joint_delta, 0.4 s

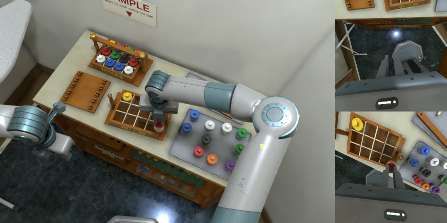R joints 111 26 -115 104 -75 71 -109, 584 -109 138, -1 -1 -100, 0 -100 1, 14. L joints 111 45 -87 137 -68 91 -100, 393 180 247, 0 0 -100, -23 -97 0, 17. Torso joints 659. Base. Camera 175 -137 1087, 43 0 -90, 7 -100 3

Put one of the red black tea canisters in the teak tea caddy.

R475358528314545526460486 L500500501500501500500500 B500500500
